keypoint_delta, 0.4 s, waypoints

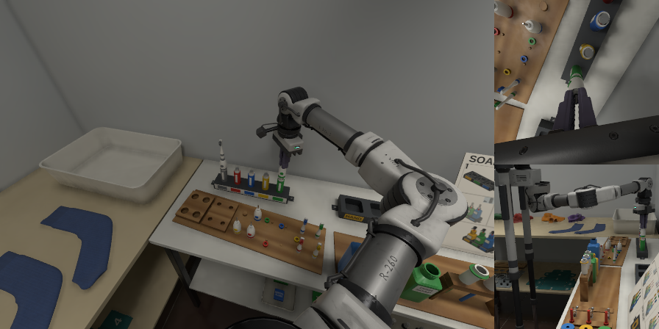R 125 456 540, 1 100 1, -35 0 94, 7. Base. Camera 1427, 0 65 76, 100 0 0

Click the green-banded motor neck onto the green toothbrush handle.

R500520500497500507502500494 B500500500
